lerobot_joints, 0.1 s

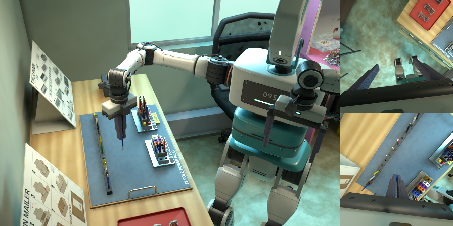R joints 103 84 -93 102 -87 99 -57, 392 -474 140, 1 -1 -100, -97 25 -1, 5. L joints 135 35 -98 106 -50 98 -109, 349 130 314, 0 0 -100, 0 -100 0, 128. Torso joints 312. Base. Camera 1253 233 1035, -71 -40 -58, -51 86 2
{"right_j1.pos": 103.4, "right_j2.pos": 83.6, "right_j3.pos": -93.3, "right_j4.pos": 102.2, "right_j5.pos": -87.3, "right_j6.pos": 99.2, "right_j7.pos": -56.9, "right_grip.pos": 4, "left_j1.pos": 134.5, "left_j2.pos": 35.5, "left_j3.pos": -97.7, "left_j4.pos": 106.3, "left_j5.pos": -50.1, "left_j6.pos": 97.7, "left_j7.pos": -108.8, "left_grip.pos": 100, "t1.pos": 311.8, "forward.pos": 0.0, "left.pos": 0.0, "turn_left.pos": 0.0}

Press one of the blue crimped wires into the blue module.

{"right_j1.pos": 103.6, "right_j2.pos": 86.2, "right_j3.pos": -91.0, "right_j4.pos": 114.9, "right_j5.pos": -83.8, "right_j6.pos": 100.9, "right_j7.pos": -55.3, "right_grip.pos": 0, "left_j1.pos": 134.6, "left_j2.pos": 35.5, "left_j3.pos": -97.6, "left_j4.pos": 106.4, "left_j5.pos": -50.1, "left_j6.pos": 97.7, "left_j7.pos": -108.7, "left_grip.pos": 100, "t1.pos": 311.8, "forward.pos": -0.2, "left.pos": 0.0, "turn_left.pos": 0.0}
